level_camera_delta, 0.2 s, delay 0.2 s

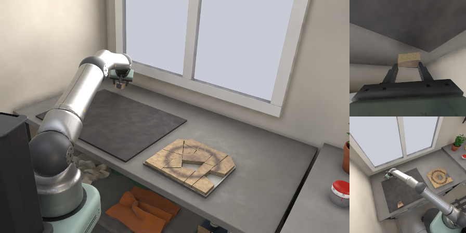R -248 620 1540, -17 73 66, -98 -13 -12, 54. Base. Camera 685, 3 46 89, 100 -6 0

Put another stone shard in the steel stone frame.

R535488421507480495490 B500500500
